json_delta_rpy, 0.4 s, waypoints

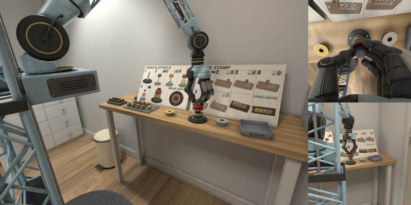R 622 -231 114, 0 -4 -100, 7 -100 4, 26, tips 0 -23 175, 30 16 177, 0 26 179, -30 16 177. Base. Camera -13 -654 347, 60 74 -31, 76 -65 -6

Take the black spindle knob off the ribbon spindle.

{"arm": {"position": {"x": -2.2, "y": -1.8, "z": 0.3}, "rotation": {"roll": 0.2, "pitch": -0.3, "yaw": 50.4}, "grip": 0.07, "thumb": {"thumb_x": 0.0, "thumb_y": 8.4, "thumb_z": -2.5}, "index": {"index_x": 0.0, "index_y": -1.0, "index_z": 0.0}, "middle": {"middle_x": 0.0, "middle_y": -12.0, "middle_z": -3.0}, "ring": {"ring_x": 0.0, "ring_y": -1.0, "ring_z": 0.0}}}
